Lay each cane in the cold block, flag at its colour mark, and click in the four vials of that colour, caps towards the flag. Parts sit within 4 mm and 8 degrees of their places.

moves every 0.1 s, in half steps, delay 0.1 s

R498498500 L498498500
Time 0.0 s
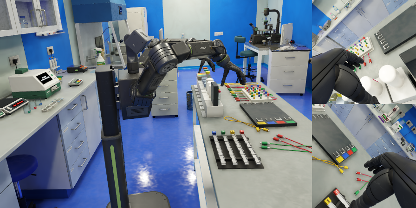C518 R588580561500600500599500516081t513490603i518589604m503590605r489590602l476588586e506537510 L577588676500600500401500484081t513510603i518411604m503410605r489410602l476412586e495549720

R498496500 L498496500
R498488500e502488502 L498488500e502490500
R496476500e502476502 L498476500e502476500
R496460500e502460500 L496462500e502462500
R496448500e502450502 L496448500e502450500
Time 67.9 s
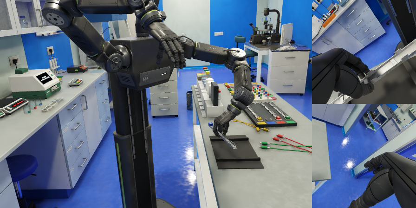C518 R511530443500600500568500426081t513490603i518589604m503590605r489590602l476588586e423486484 L571631532500600500597500524014t513475604i520449606m505449605r492466548l482466544e601557604

L552498566500446500500r500499499l500499499
L552498566500446500500e494478596
L552498564500446500500e490476592
L552498566500446500500e486474588
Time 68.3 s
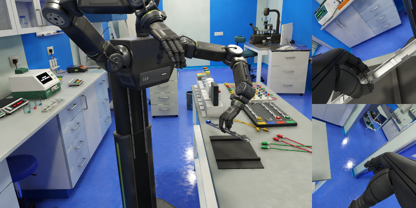C518 R511530443500600500568500426081t513490603i518589604m503590605r489590602l476588586e423487484 L579631542500600500586500550014t513475604i520449606m505449605r492465547l482465543e600554619

L552500566500446500500
L552500566500446500500
L552500566500446502500
L552498566500446500500
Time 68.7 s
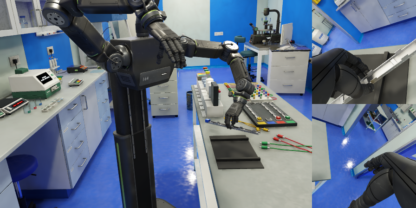C518 R511530443500600500568500426081t513490603i518589604m503590605r489590602l476588586e423486484 L587631552500600499569501573014t513475604i520449606m505449605r492465547l482465543e597550632

L552498566500444500500
L550498564500444500500
L552498564500446500500
L552500564500446500500
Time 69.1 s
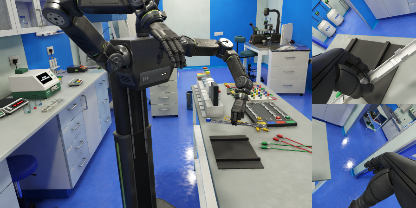C518 R511530443500600500568500426081t513490603i518589604m503590605r489590602l476588586e423486484 L595631561499600499544501590014t513475604i520449606m505449605r492465547l482465543e592547643

L552500564500446500500
L552500564500446500500
L550498566500446500500
L550498566502446500500
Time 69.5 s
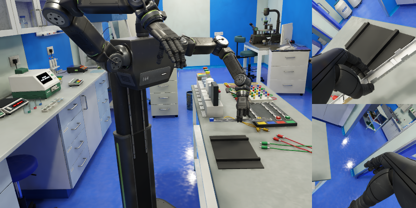C518 R511530443500600500568500426081t513490603i518589604m503590605r489590602l476588586e423486484 L603631571499600499517501598014t513475604i520449606m505449605r492465547l482465543e588544651

L550498566500446500500
L552498564500446500500
L552500566500446500500
L552498566500446500500
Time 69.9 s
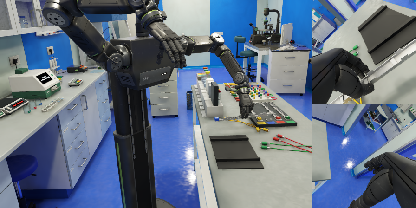C518 R511530443500600500568500426081t513490603i518589604m503590605r489590602l476588586e423486484 L611631581499600499489501599014t513475604i520449606m505449605r492465547l482465543e583541657

L552498564500446500500
L552498564500444500500
L552498564500444500500e482488520
L550498566500446500500e482492520
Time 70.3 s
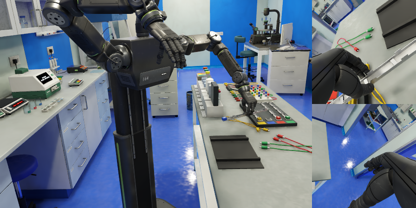C518 R511530443500600500568500426081t513490603i518589604m503590605r489590602l476588586e423486484 L619631591499600499461501592014t513475604i520449606m505449605r492465547l482465543e580538660

L552498566500446500500
L552498566500446500500
L552498564500444500500
L552498564500444498500
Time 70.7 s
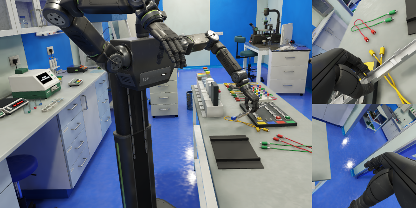C518 R511530443500600500568500426081t513490603i518589604m503590605r489590602l476588586e423487484 L626631599499600498439501579014t513475604i520449606m505449605r492465547l482465543e578538662

L552498564500444498500
L552498564500444500500
L552496566500444500500
L552496566500444500500
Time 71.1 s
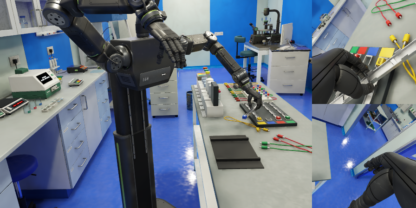C518 R511530443500600500568500426081t513490603i518589604m503590605r489590602l476588586e423487484 L635631609499600498419501559014t513475604i520449606m505449605r492465547l482465543e576539664

L552498566502446500500
L550498564502446500500
L550502562502446500500t500490497i499506497r500499500
L548512562500446498500
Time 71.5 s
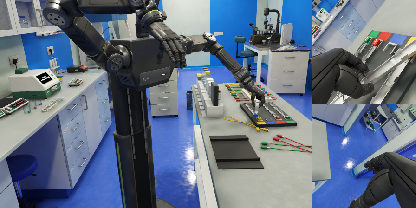C518 R511530443500600500568500426081t513490603i518589604m503590605r489590602l476588586e423487484 L643631619499600498406500533014t513475604i520449606m505449605r492465547l482465543e575540664

L546524558500450498500
L532538542500464498500
L518544524
L506536510502490500500
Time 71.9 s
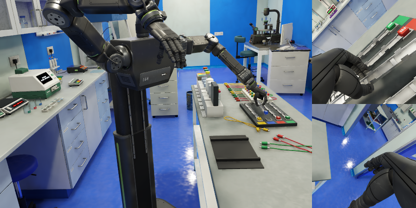C518 R511530443500600500568500426081t513490603i518589604m503590605r489590602l476588586e423487484 L650635628500600498400500506014t512476604i520450605m505449605r492464547l482465543e579543661

hold
hold
hold
hold
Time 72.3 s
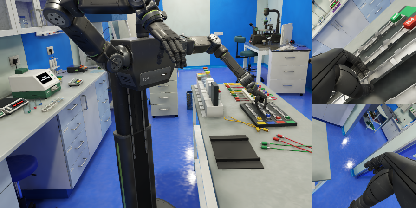C518 R511530443500600500568500426081t513490603i518589604m503590605r489590602l476588586e423487484 L651639629500600498400500503014t512476604i520450605m505449605r492464547l482465543e581543659

L498498500
hold
L500502500504498500500e510496490
L498504498506494498500
L498508498508494498500t502489498i499505499m500504499
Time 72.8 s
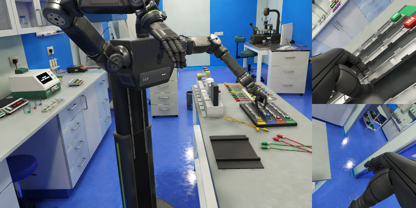C518 R511530443500600500568500426081t513490603i518589604m503590605r489590602l476588586e423486484 L651639629500600499400500502014t512476604i520450605m505449605r492464547l482465543e582543658

L498510498
L498508496
L498506494
L496506496496500500500t501492497
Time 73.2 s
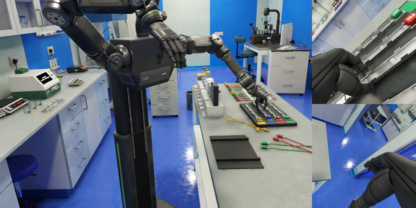C518 R511530443500600500568500426081t513490603i518589604m503590605r489590602l476588586e423486484 L651641629500600502400500500014t513475605i520449605m506448606r492464547l482465543e584543656

L496506498494500500500t501494498i499505498m499504498
Lt501495499i500504499m499503499r500500501l500500501
Lt501492498m500503498
Lt502489497i499505498m500504498
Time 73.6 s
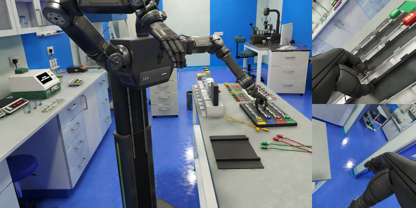C518 R511530443500600500568500426081t513490603i518589604m503590605r489590602l476588586e423486484 L651642628500600500400500500015t512476605i520450605m505449606r492464547l482465543e584543656

hold
Lt502488497i499506498m500505498r500500499l500500499
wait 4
L496496496
hold
hold
hold
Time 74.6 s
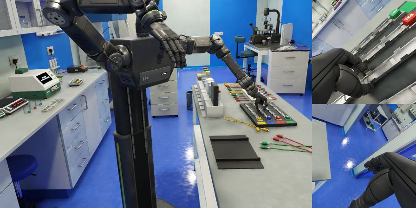C518 R511530443500600500568500426081t513490603i518589604m503590605r489590602l476588586e423486484 L651642628500600500400500500014t512475604i520449605m506449605r492464547l481465543e584543656

hold
L498500498t502492498i499505499m499504499
L498500500t501497500i500502500m500501500
Lt500501500i500499500m500499500
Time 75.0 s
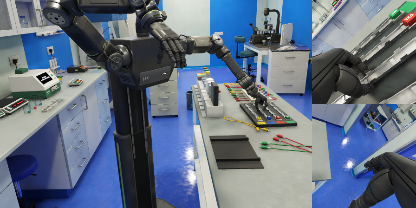C518 R511530443500600500568500426081t513490603i518589604m503590605r489590602l476588586e423486484 L651642628500600500400500500015t512476605i520449606m505449606r492464547l481465543e584543656

L496500500502500500500t500501500
Lt500502500i500498500m500498500
Lt500502500i500497500m500497500
Lt501506500i500492500m500492500r500501501l500500501
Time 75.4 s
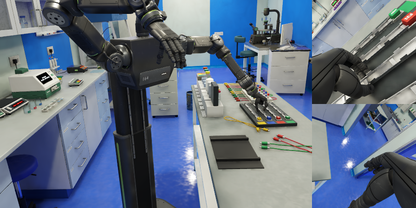C518 R511530443500600500568500426081t513490603i518589604m503590605r489590602l476588586e423486484 L651642628500600500400500500018t512477605i520447606m506447606r492464547l481465543e584543656

Lt501511499i500487499m500488499r500502503
Lt501512500i500487499m500491500r500501505l501502504
Lt500510499i500490499m500496500l501503504
Lt500502500i500498500r500500502l501501504
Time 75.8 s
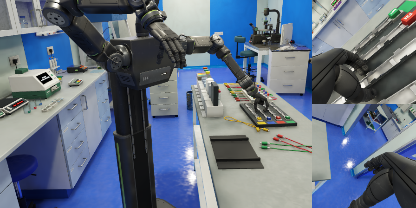C518 R511530443500600500568500426081t513490603i518589604m503590605r489590602l476588586e423486484 L651642628500600501400500500042t513489604i520433605m506437605r492466551l482467546e584544655

R484504500500502500500 L498484502t500498500i500502500r500500502l500500503
R454516500500504500500 L498446502t500495501i500504501
R420530502500508500500 L496404500r500500502
R392540502500512500500 L486372498r500500502l500500501
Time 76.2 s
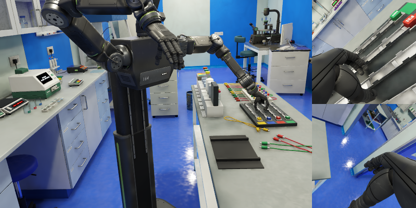C518 R507532443500600500566500425081t513490603i518589604m503590605r489590602l476588586e418488484 L651637628500600501400500500038t513486605i520436605m506437605r492466553l482467549e581542659

R376546502500512500500 L470358494t500499500
R372550502500514500500 L450358490
R372552502500514500500 L434364484
R376552502500514502500e400608524 L420372480
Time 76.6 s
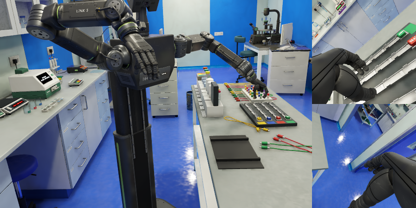C518 R490538443501600500562499421081t513490603i518589604m503590605r489590602l476588586e406497485 L647619627500600500400500500036t513485605i520436605m506437605r492466555l482467550e572539667

R378554504500512502500e410580548 L410378476e420466544
R378552506500512502500e420540578 L402382476
R378552506500512502500e430508598 L400386476
R380548506502514502500 L402392478
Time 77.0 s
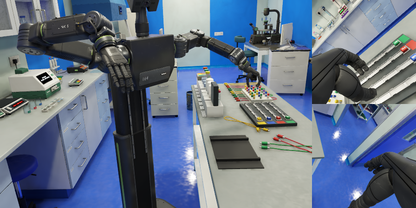C518 R470547443501600499556499417081t513490603i518589604m503590605r489590602l476588586e388511495 L632598623501600500400501500036t513485605i520436605m506437605r492466555l482467550e557533675

R394542506502512502500 L414408480
R426528504 L442438486
hold
R486506498500502500500
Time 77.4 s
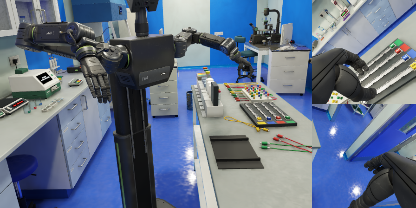C518 R456552444500600500551500414081t513490603i518589604m503590605r489590602l476588586e383509507 L621586621501600501400501500036t513485605i520436605m506436605r492466555l482467550e549531678

R498502498
L500500500
hold
hold
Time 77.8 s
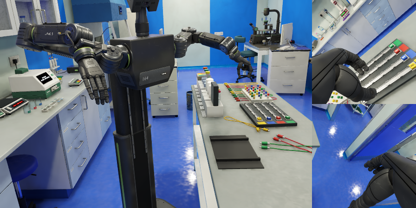C518 R456553443500600500551500414081t513490603i518589604m503590605r489590602l476588586e383509507 L621586620500600500400500500036t513485605i520436605m506436605r492466555l482467550e549530678

hold
hold
L502500500
hold
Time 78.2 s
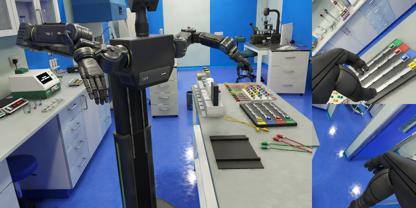C518 R456552443500600500551500414081t513490603i518589604m503590605r489590602l476588586e383509507 L621586620500600500400500500036t513485605i520436605m506436605r492466555l482467550e549530678

hold
hold
hold
B499501502
B497504512
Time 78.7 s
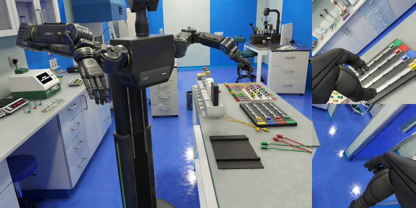C518 R456553443500600500551500414081t513490603i518589604m503590605r489590602l476588586e383509507 L621586621500600500400500500036t513485605i520436605m506436605r492466555l482467550e549530678

B494509528
B491515545
B488519558
B485522567
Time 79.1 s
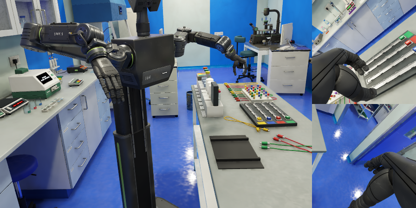C518 R473553448501600500561500420081t513490603i518589604m503590605r489590602l476588586e393509503 L617586642500600501401500488036t513485605i520436605m506436605r492466555l482467550e539530692

B483523571
B483524572
B485522568
L496498498 B487519560
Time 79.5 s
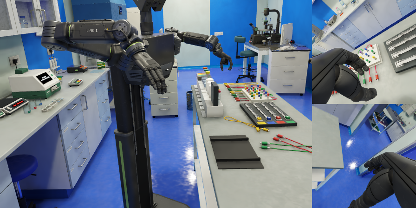C518 R500552461500600500574500433081t513490603i518589604m503590605r489590602l476588586e408509500 L606586678500600500404500471036t513485605i520436605m506436605r492466555l482467550e523530709

B489515548
B493511533
B497506517
B499504510
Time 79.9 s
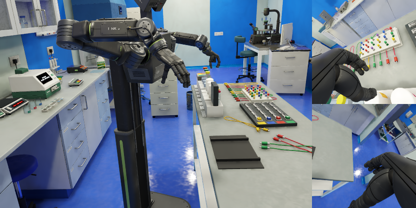C518 R516552472500600500582500443081t513490603i518589604m503590605r489590602l476588586e423509499 L594586702500600500409500459036t513485605i520436605m506436605r492466555l482467550e505530724

B499507519
B498514536
B496520551
B495525562
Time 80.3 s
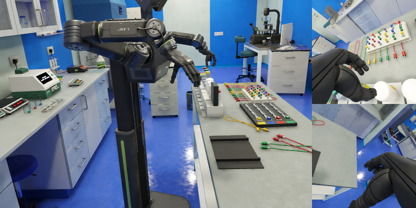C518 R527553476501600501586500448081t513490603i518589604m503590605r489590602l476588586e430509499 L588585711500600501412500453036t513485605i520436605m506436605r492466555l482467550e500530728

B495527570
B495528573
B494528571
B495525564
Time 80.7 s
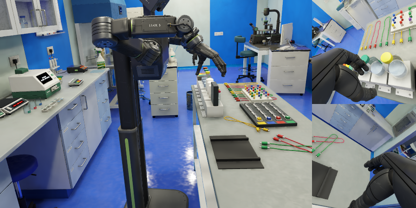C518 R556552506500600500595500469081t513490603i518589604m503590605r489590602l476588586e459509505 L564586748500600500425500434036t513485605i520436605m506436605r492466555l482467550e472530743

B496521554
B497516541
B498510525
B500504512
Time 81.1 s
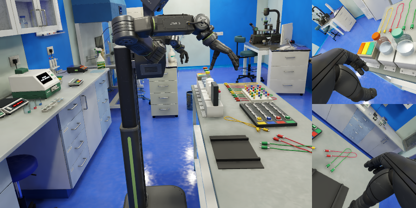C518 R569552523500600500598500480081t513490603i518589604m503590605r489590602l476588586e471509510 L548586764500600500433500426036t513485605i520436605m506436605r492466555l482467550e458530748

B502504513
B503510527
B504517544
B505523558
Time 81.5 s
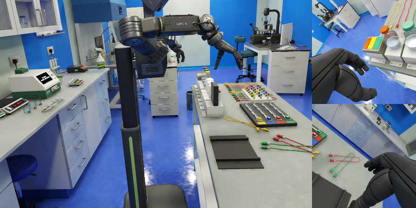C518 R578553531500600501599500488081t513490603i518589604m503590605r489590602l476588586e483509514 L538585770500600501439501421036t513485605i520436605m506436605r492466555l482467550e449530750

B507527568
B507529573
B507528572
B506526567
